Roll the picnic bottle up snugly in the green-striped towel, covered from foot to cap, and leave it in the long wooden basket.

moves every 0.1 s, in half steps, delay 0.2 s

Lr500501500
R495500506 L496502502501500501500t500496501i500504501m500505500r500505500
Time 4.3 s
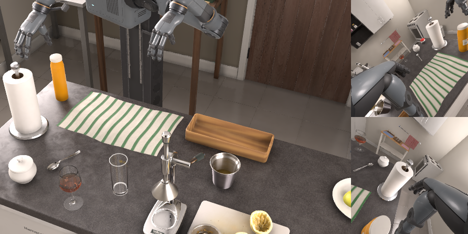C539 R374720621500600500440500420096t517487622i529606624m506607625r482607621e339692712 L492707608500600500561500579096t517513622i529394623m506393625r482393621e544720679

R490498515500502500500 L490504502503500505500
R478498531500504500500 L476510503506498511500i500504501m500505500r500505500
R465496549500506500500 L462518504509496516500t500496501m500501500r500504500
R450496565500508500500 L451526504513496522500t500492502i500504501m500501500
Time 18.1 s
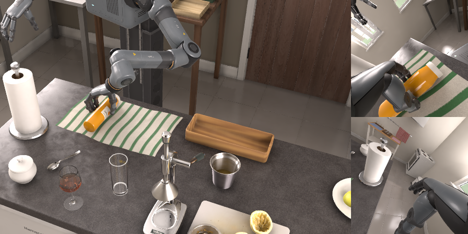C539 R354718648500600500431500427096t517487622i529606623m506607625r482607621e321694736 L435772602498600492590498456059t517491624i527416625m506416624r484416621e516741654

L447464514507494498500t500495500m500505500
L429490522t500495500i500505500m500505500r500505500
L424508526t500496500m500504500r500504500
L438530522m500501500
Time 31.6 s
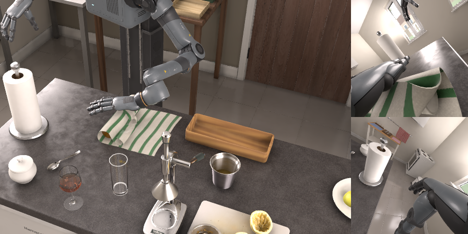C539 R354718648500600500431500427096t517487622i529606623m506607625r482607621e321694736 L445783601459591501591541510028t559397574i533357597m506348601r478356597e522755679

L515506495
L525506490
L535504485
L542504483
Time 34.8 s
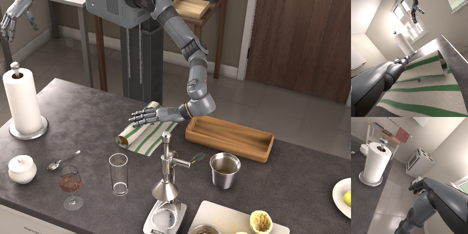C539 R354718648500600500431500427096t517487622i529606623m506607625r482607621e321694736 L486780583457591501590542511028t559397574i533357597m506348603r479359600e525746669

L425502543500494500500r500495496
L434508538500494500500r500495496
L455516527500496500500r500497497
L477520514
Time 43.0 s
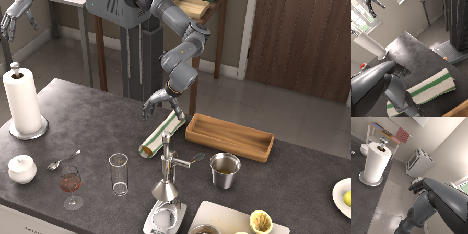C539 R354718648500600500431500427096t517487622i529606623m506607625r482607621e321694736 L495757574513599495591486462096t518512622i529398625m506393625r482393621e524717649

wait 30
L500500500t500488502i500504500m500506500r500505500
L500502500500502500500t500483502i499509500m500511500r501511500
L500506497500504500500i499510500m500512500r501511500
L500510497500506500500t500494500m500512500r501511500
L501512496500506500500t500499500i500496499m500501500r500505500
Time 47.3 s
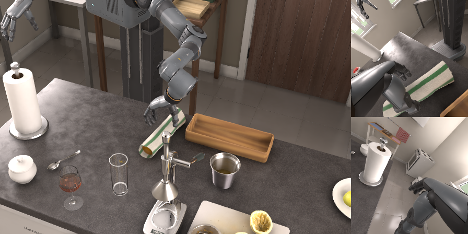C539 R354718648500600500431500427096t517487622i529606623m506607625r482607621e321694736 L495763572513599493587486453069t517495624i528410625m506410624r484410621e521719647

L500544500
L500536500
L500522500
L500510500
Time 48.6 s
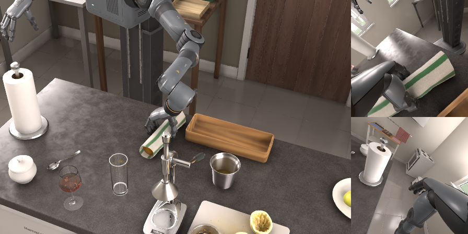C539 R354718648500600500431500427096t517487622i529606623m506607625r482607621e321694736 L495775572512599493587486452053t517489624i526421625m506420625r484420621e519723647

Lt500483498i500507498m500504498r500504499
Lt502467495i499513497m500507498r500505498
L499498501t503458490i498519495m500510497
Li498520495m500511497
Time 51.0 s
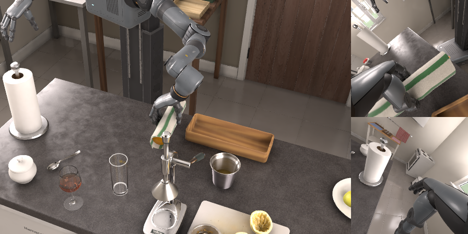C539 R354718648500600500431500427096t517487622i529606623m506607625r482607621e321694736 L500759572512599495595487471051t517491624i526424625m506423625r485423621e525718651

L555472501497464503500e530486529
L554472503497464503500i498524494e527488527
L554474503497462503500e526492525
L552474501497462503500t505457489r500505499
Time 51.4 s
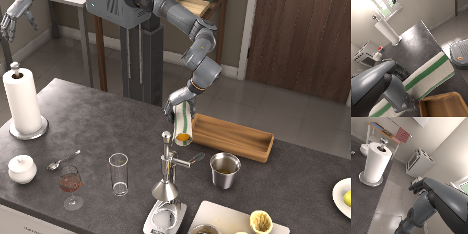C539 R354718647500600500431500427096t517487622i529606623m506607625r482607621e321694736 L512754572510599498599490498051t515491624i526424625m506424625r485424621e531715656

L552476501497464503500
L552476501499464504500
L551482500500462503500
L550490501499462501500
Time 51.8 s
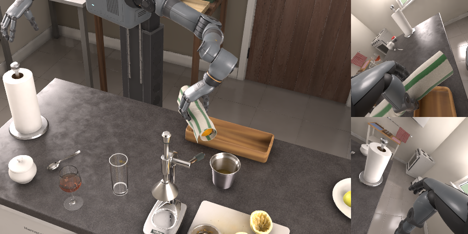C539 R354718648500600500431500427096t517487622i529606623m506607625r482607621e321694736 L523749573508600499596492526051t514491623i526424625m506424625r485424621e536715662

L547496502497464503500
L544498502497464503500
L544502502499464501500
L544502502499464501500
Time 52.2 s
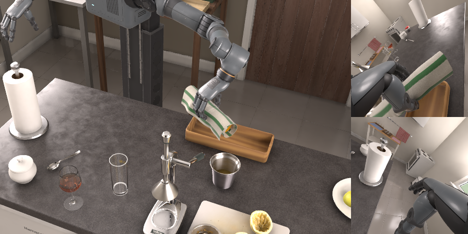C539 R354718648500600500431500427096t517487622i529606623m506607625r482607621e321694736 L534748572505600500586495552051t514491623i526424625m506424625r485424621e539716667

L544502502497462503500e513506525
L543500500497462503500e511506523
L544502502499462501500e510506522
L544502502499464501500e508506521
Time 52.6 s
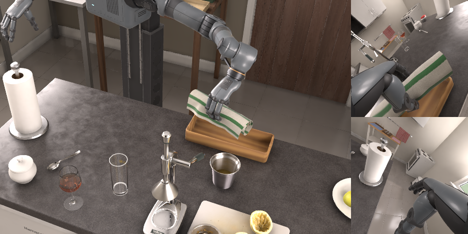C539 R354718648500600500431500427096t517487622i529606623m506607625r482607621e321694736 L544749572503600501568498573051t514491623i526424625m506424625r485424621e541718672

L538500502499468501500e507504519
L533500502499472501500
L523498502499480501500
L513496501497488500500
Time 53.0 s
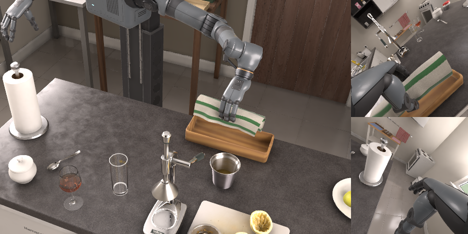C539 R354718648500600500431500427096t517487622i529606623m506607625r482607621e321694736 L554750573501600501546499589051t514491623i526424625m506424625r485424621e543720676

L504496501
hold
hold
L499494501
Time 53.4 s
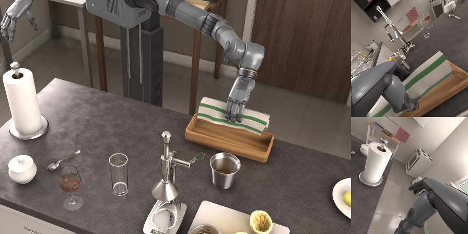C539 R354718648500600500431500427096t517487622i529606623m506607625r482607621e321694736 L557751573500600499537501593051t514491623i526424625m506424625r485424621e544720678

hold
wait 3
L499506501
L497518503501500499500
L497534503
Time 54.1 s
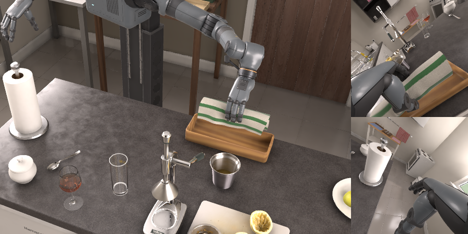C539 R354718648500600500431500427096t517487622i529606623m506607625r482607621e321694736 L557751573500600499537501593051t514491623i526424625m506424625r485424621e544720678

L497542500
L495542493500500500500
L492534485
L489524479
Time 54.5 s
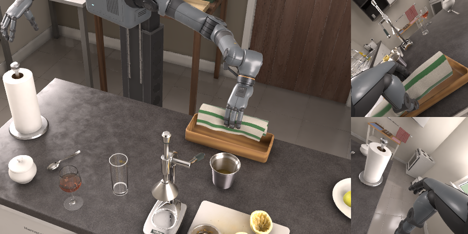C539 R354718648500600500431500427096t517487622i529606623m506607625r482607621e321694736 L557760573500600500537500593051t514491623i526424625m506424625r485424621e543723678

L489520482
L492520491
L499520499
L500514503
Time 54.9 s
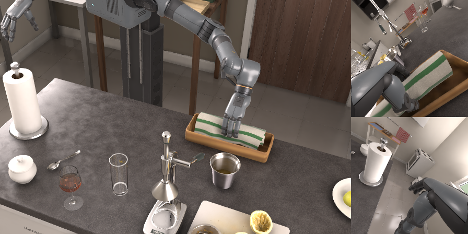C539 R354718647500600500431500427096t517487622i529606623m506607625r482607621e321694736 L555766568500600501537499593051t514491623i526424625m506424625r485424621e541725675

L500508503
hold
hold
L499494501
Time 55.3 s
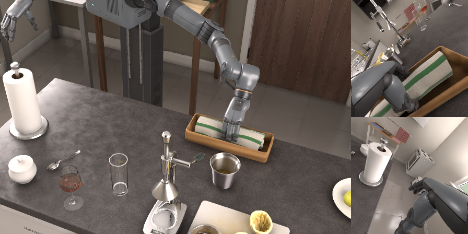C539 R354718648500600500431500427096t517487622i529606623m506607625r482607621e321694736 L555770568500600500537500593051t514491623i526424625m506424625r485424621e540727674

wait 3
L499498501
Lt505462492i498520496m500512497r500504500
Lt504477497i499510498m500505498r500501500
L500496500t503491500i500501500m500499499r500498500
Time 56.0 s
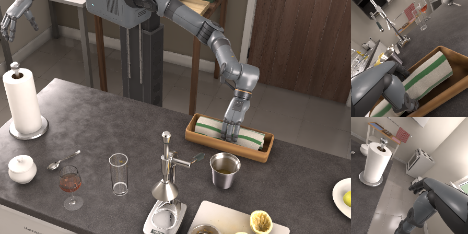C539 R354718648500600500431500427096t517487622i529606623m506607625r482607621e321694736 L555771568500600500537500593051t514491623i526424625m506424625r485424621e540727674

Lt503493500i500499500m500498499r500498500
Lt502493500r500498500
Li500500499m500498500r500497500
Lt501493500
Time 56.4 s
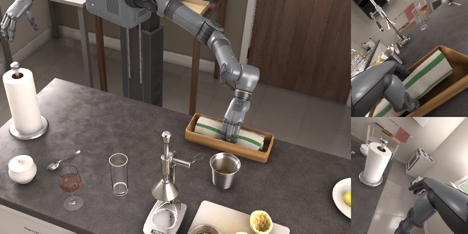C539 R354718648500600500431500427096t517487622i529606623m506607625r482607621e321694736 L555771568500600500537500593053t516490624i527420625m506421625r485422621e540727674

L499494501t501495500i500499500m500498500r500497500
L499492501m500498499
L499492501t501497500m500498499r500498500
L499492501t501499499i500500499m500497499r500498500
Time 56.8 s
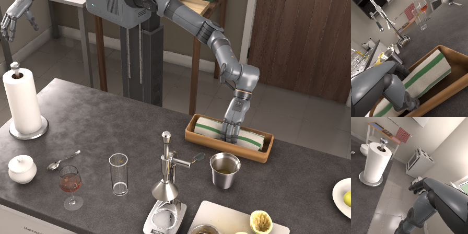C539 R354718648500600500431500427096t517487622i529606623m506607625r482607621e321694736 L555771568500600500537500593054t517488624i527417625m506418625r484419621e540727674

L500492503m500499500
L501484501t500506500i500495500m500496501r500495500
L500472500t499507500i500496500
L496454502500502500500m500498500
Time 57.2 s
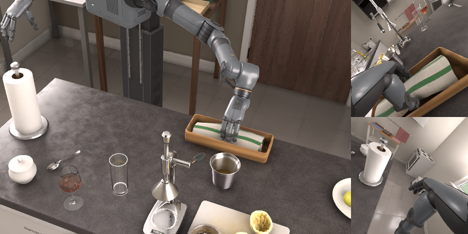C539 R354718648500600500431500427096t517487622i529606623m506607625r482607621e321694736 L555768568500600500537500593054t518487623i527417624m506416624r484417621e540726674

L492440506501504501500r500499500e510472501
L481426510501508501500
L470418513500514500500
L461416516500520500500
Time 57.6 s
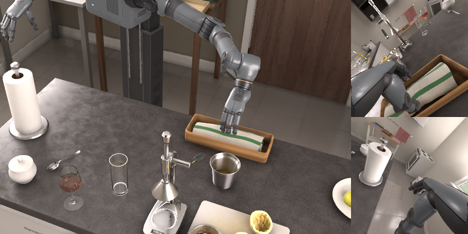C539 R354718648500600500431500427096t517487622i529606623m506607625r482607621e321694736 L554758569500600501539499592063t517493623i527413624m506413624r484413621e542723674

L457418518500522500500
L465436515500518500500
L477458511501510501500
L489480506501504501500
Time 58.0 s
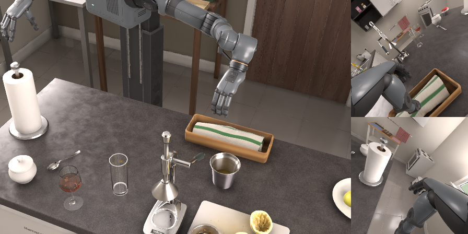C539 R354718648500600500431500427096t517487622i529606623m506607625r482607621e321694736 L545740572501600500552500586064t517493623i527413624m506413624r484413621e543718675

hold
L500500500
hold
hold
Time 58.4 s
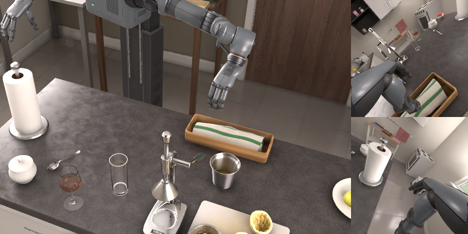C539 R354718648500600500431500427096t517487622i529606623m506607625r482607621e321694736 L543736573500600500554500584064t517493623i527413624m506413624r484413621e543716674

hold
hold
hold
hold
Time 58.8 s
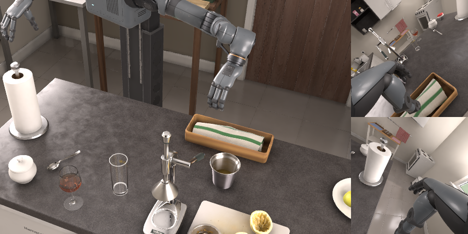C539 R354718648500600500431500427096t517487622i529606623m506607625r482607621e321694736 L543736573500600500554500584064t517493623i527413624m506413624r484413621e543716674

hold
hold
hold
hold
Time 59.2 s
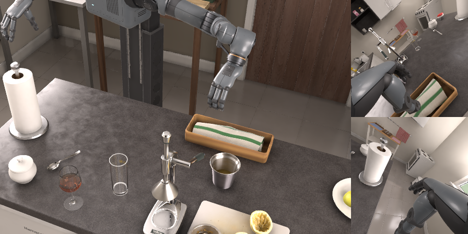C539 R354718648500600500431500427096t517487622i529606623m506607625r482607621e321694736 L543736573500600500554500584064t517493623i527413624m506413624r484413621e543716674

done
